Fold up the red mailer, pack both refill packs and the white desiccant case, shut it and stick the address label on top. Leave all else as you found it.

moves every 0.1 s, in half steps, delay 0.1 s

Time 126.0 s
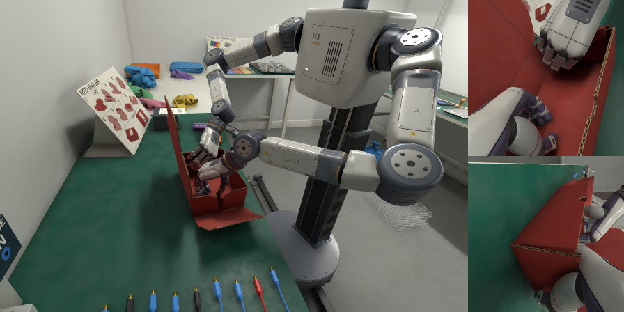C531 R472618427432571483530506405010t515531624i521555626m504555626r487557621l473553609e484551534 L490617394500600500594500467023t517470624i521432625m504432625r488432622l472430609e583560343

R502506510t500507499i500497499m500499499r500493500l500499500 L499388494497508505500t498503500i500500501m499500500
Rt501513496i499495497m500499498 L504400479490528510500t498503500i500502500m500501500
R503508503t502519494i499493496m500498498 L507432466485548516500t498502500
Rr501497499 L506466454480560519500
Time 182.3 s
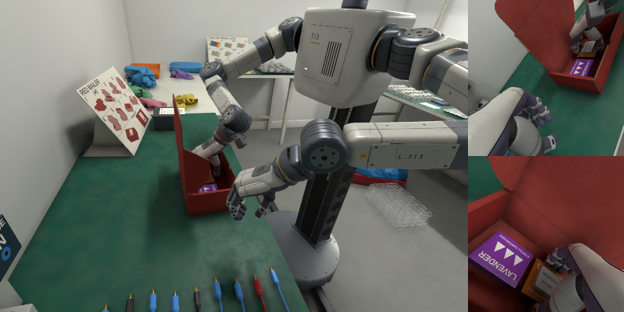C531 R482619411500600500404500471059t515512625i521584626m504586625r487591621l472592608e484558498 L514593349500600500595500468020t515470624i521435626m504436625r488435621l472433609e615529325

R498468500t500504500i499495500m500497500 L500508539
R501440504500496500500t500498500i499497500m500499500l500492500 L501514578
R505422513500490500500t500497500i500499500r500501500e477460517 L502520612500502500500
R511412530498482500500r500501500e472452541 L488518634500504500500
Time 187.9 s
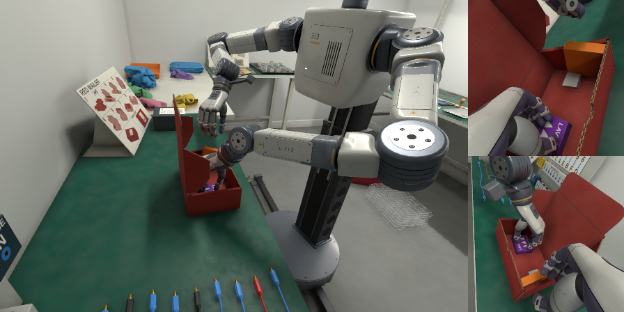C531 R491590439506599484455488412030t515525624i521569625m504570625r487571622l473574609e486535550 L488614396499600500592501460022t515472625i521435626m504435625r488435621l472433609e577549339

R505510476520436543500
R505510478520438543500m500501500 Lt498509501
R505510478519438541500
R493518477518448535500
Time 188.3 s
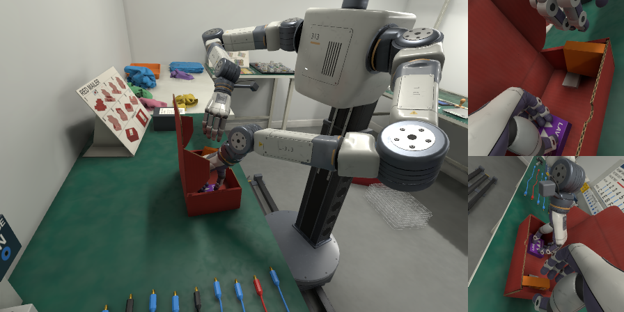C531 R492591435479598495503495400033t515523624i521571625m504571625r487571622l473574609e479529539 L489614396500600500592500460021t515472625i521436626m504435625r488435621l472433609e577549339

R474528475513462524500 Li500499500
R460536476507480513500
R456536479
R468536484 Lt498508502
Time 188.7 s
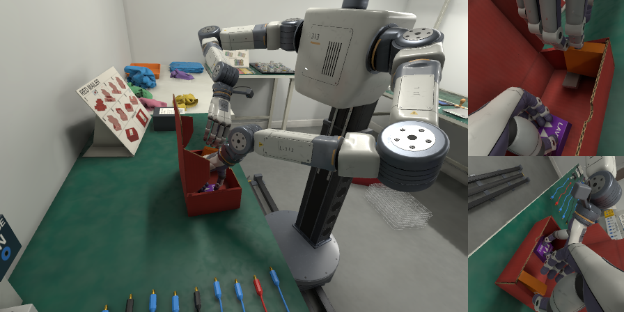C531 R488595431466594496525505403033t515523624i521571625m504571625r487571622l473574609e477528533 L489614396499600500592501460021t515472624i521436625m504435625r488435621l472433609e577549339

R481534490500500500500
R493526495 Li500499500
R495514497 Lt499508501
hold
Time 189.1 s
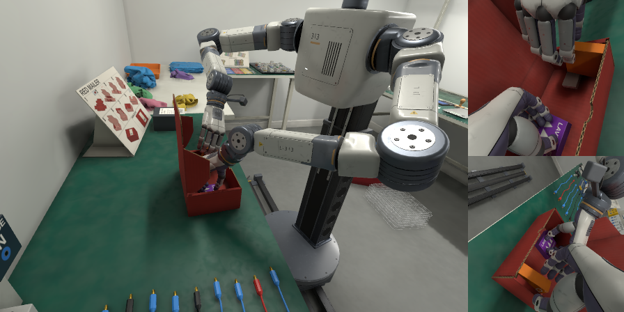C531 R484601430465594496526505404033t515523624i521571625m504571625r487571622l473574609e477531531 L489614396500600500592500460021t515471625i521435625m504435625r488435621l472433609e577549339

hold
Lt499507501i500501500
Rt500504500i500496500m500496500r500495500l500495500
R500502498
R500500498t500504500i500496500m500495500r500495500l500495500
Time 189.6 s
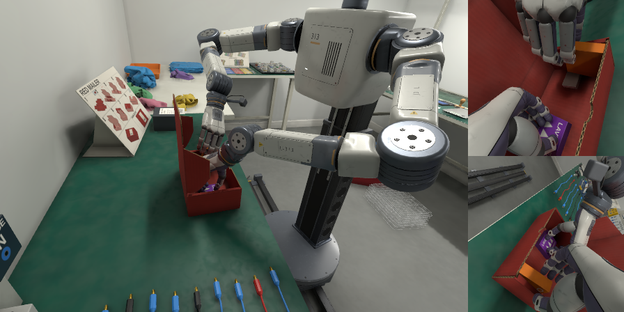C531 R484601430465594496526505404027t515526624i521568625m504568625r487567622l473570609e477531532 L489614396499600500592501460021t515472624i521436625m504435625r488435621l472433609e577549339

Rt500503500i500496500m500495500r500495500l500495500 Lt499506502
Rt500503500i500496500m500495500r500495500l500495500
Rt500503500i500496500m500495500r500494500l500495500 Lt499505501
Rt500503500i500495500m500495500r500494500l500495500
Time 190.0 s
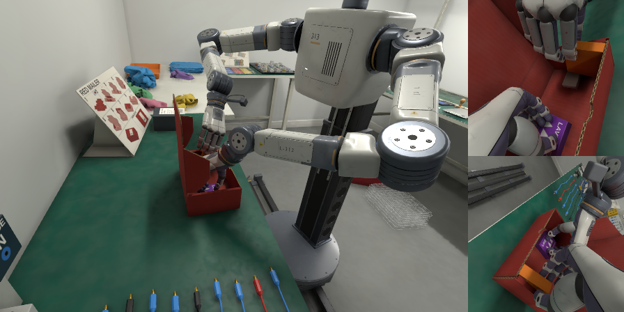C531 R484601430465594496526505404019t516529624i521563625m504562625r487561622l472564609e477531532 L489614396500600500592501460020t515471624i521436625m504435625r488435621l472433609e577549339

Rt499503500i500495500m500501500l500495500
Rt499500500i500499500m500499500l500496500
Rt501509497i500496498m500497498 Lt499505502i500499500
Rt502517495i500492497m500494498
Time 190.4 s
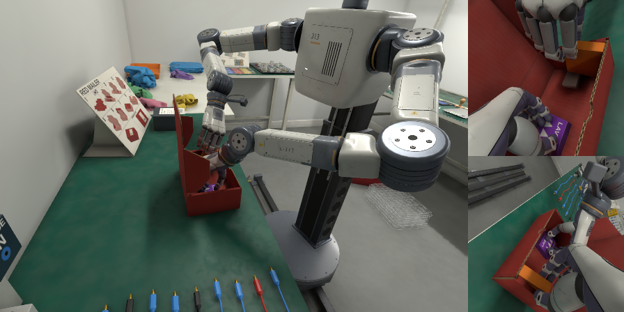C531 R484601430465594496526505404016t515530624i521561625m504562625r487557622l472558609e477531532 L489614396499600501592501460020t515471624i521436625m504435625r488435621l472433609e577549339

R496500499t502521493i499489496m500493498
Ri499489496m500493498 Lt499505501
Rt502520493i499487496m501492497r500498500l500499500
R495498497
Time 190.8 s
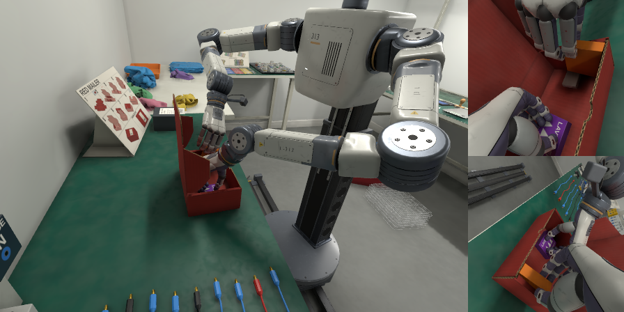C531 R484601430465594496526505404014t516533624i521561625m504561626r487556622l472558609e477531532 L489614396500600500592500460020t515470624i521435625m504435625r488435621l472433609e577549339

R495494495
R495490495m500492497
R495486495
R495488495
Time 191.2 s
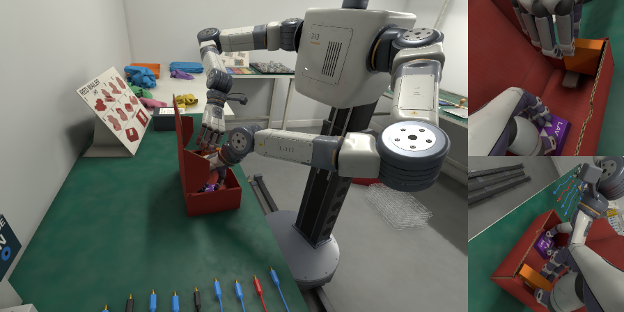C531 R484599429465594496526505404014t516532624i521561625m504561626r487555622l472557609e477530532 L489614396500600500592500460020t515471624i521436625m504435625r488435621l472433609e577549339

hold
hold
hold
R497478495 L507516494t499513501i500492500m500492500r500492500l500492500
R498452492e495468495 L507504494t499525500i500480500m500483500r500484500l500486500
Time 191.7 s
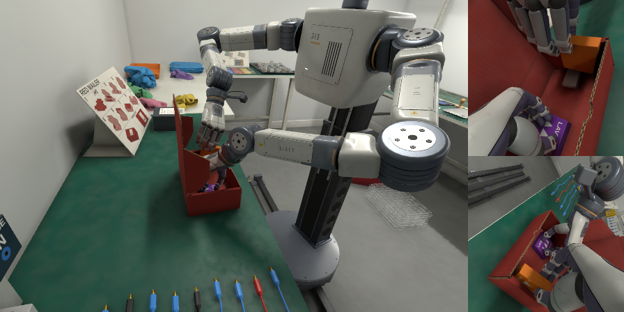C531 R484598429465594496526505404014t516533624i521561626m504561626r487555622l472557609e477529531 L489614396500600500592500460020t515471624i521435625m504435625r488435621l472433609e577549339

R500424492e494452499 L505490495t499529500i500478500m500487500r500485500l501488500
R508418500e497450505 L505476495t500524499i500482499m500487500l500492500
R518424525 L502464498t501501500i500494500m500493500l500496500
R528440553 L502462502t501492500i500504500m500498500
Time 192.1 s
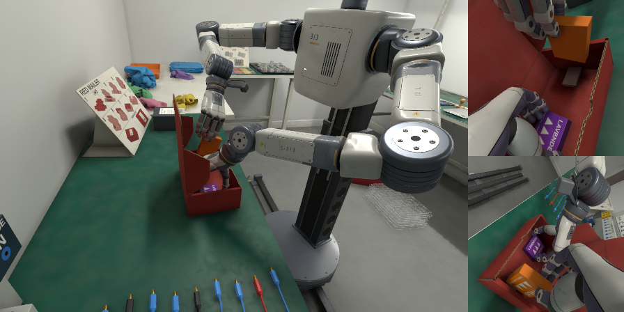C531 R484584428465594496526505404014t516533624i521561626m504561626r487555622l472557609e476520533 L490611395500600500592500460069t514499624i521412625m504418625r487419621l473418610e578547337

R530464581 L500466502t500490500m500502500
R523482597 L501470504500498500500t500494500i500505500
R499498607 L495484515500488498500
R471504609 L490496529500476500500
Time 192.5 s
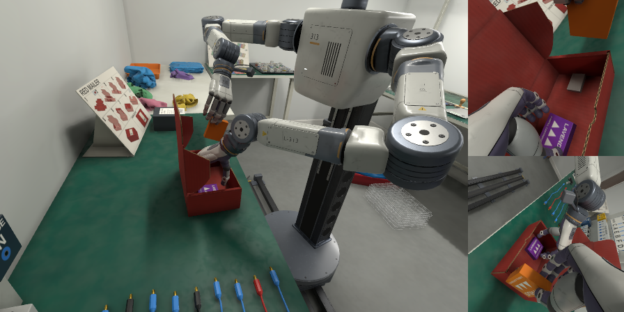C531 R489577441465594496526505404014t516533624i521561626m504561626r487555622l472557609e481518546 L490606395500600500592500460056t515489624i521418625m504418625r487418621l473417609e578545337

R448506610 L485504542500468500500
R443508605 L482506547500464500500
R453506586 L480506549500464500500e460530540
R467504565 L482508549500462500500e456528542
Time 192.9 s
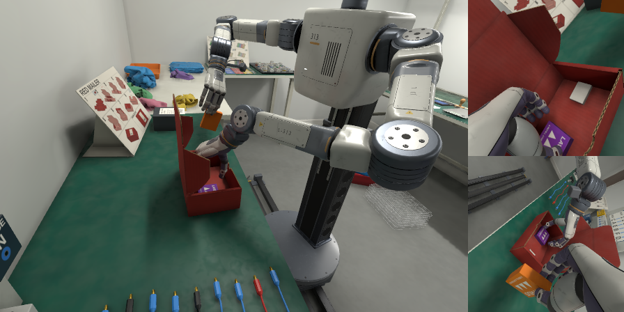C531 R481578464465594495526505404014t516533624i521561626m504561626r487555622l472557609e500517571 L487605403500600501598500481055t515488624i521419625m504418625r487418621l473417609e571551343

R481502535 L480508549498462500500
L481510551498462500500
L477510556500462500500
L476510558500464500500
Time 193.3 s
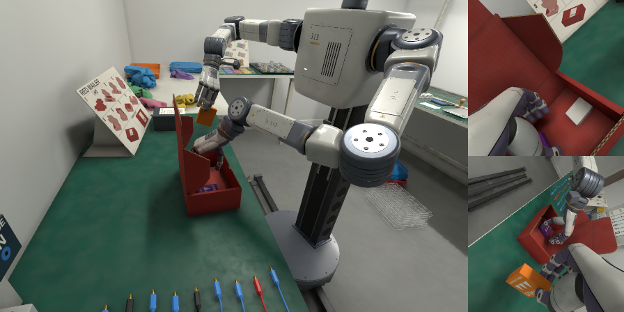C531 R477578471465594496526505404014t516533624i521561626m504561626r487555622l472557609e503517574 L483607413500600500600500507054t515488624i521419625m504418625r487418621l473417609e563557353

L479510556500468500500
L482508547498474500500
L490506529500482500500
R500500500t501519493i500487495
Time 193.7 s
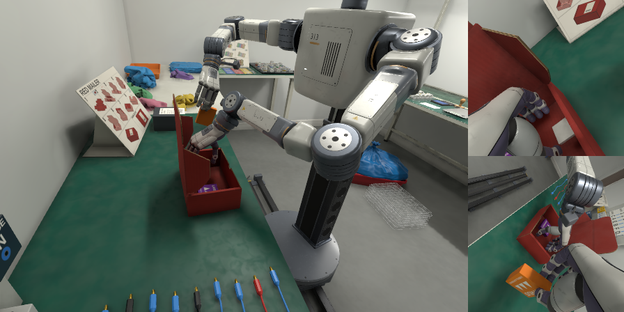C531 R477578471465594496526505404014t516533624i521561626m504561626r487555622l472557609e503517574 L480608422500600500597500525054t515488624i521419625m504418625r487418621l473417609e557561362

hold
hold
hold
hold
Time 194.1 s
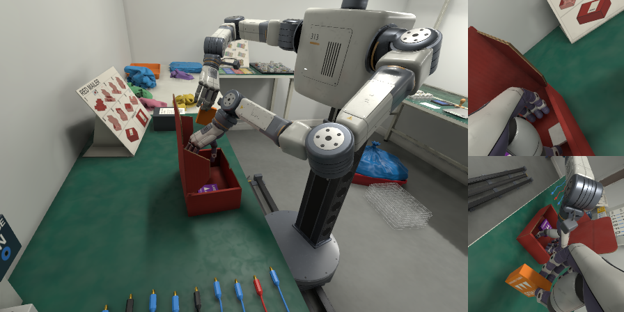C531 R477578471465594496526505404014t516533624i522561625m504561626r487555622l472557609e503517574 L479609423500600500596500529054t515488624i521419625m504418625r487418621l473417609e556562364

R503500503
hold
hold
hold
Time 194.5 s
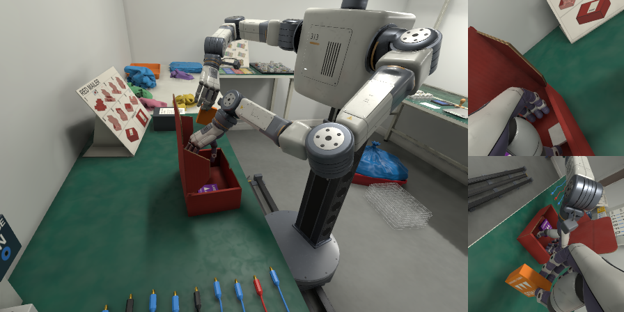C531 R478578471465594496526505404014t516533624i522561625m504561626r487555622l472557609e504517574 L479609423500600500596500528054t515488624i521419625m504418625r487418621l473417609e556562364

L500526500
L500548500e508512507
L502560500
L500548500
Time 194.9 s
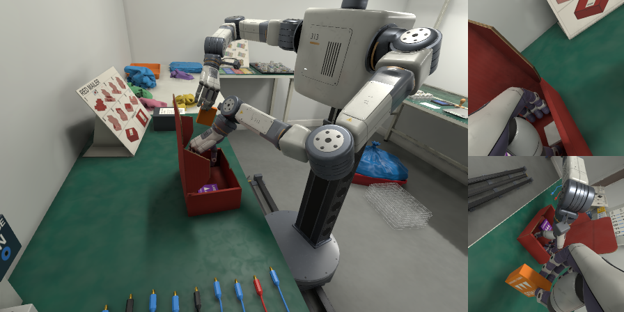C531 R478578471465594496526505404014t516533624i522561625m504561626r487555622l472557609e504517574 L479614423500600500596500528054t515488624i521419625m504418625r487418621l473417609e556563365

L500530500
hold
hold
hold
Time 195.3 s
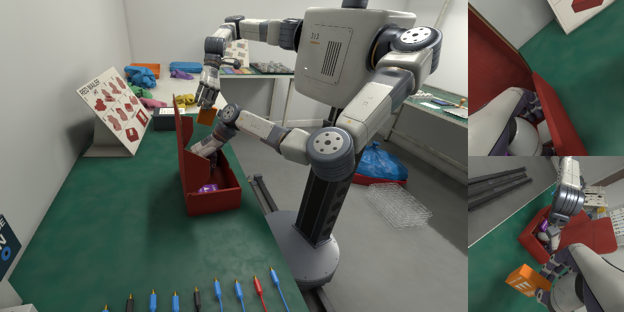C531 R478578471465594496526505404014t516533624i522561625m504561626r487555622l472557609e504517574 L479619423500600500596500528055t515488624i521419625m504418625r487418621l473417609e557565366

Lt500495500i500506500m500506500r500506500l500505500
Lt500489500i500512500m500512500r500512500l500511500
Lt500488500i500512500r500512500l500510500
Lt500489500i500511500m500511500r500510500l500510500
Lt501488499i500504500m500504500r500505500l500504500
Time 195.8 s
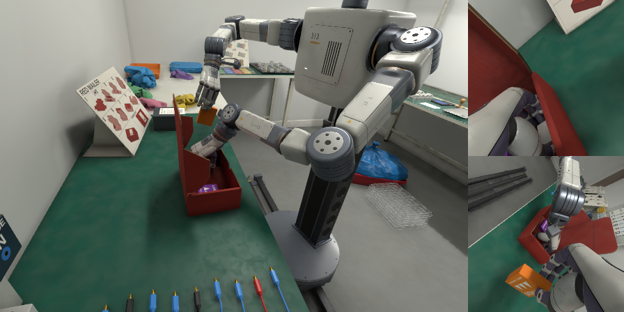C531 R478578471465594496526505404014t516533624i522561625m504561626r487555622l472557609e504517574 L479619423500600501596500528036t514482625i521432625m504431625r487432622l473429610e557565366

Lt501492499r500503500l500504500
Lt501491498i500503499r500503500l500504500
Lt502484497i500507498m500503499
Lt502478495i500510497m501505498r500503499
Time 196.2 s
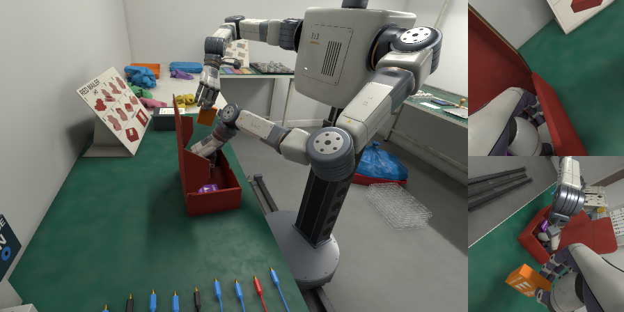C531 R478578471465594496526505404014t516533624i522561625m504561626r487555622l472557609e504517574 L479619423500600501596500528032t515480624i521433625m504432625r487435622l473434610e557565366

Lr500503499
Lt502477494i499512497m500507498l500502500
hold
Rm500491496
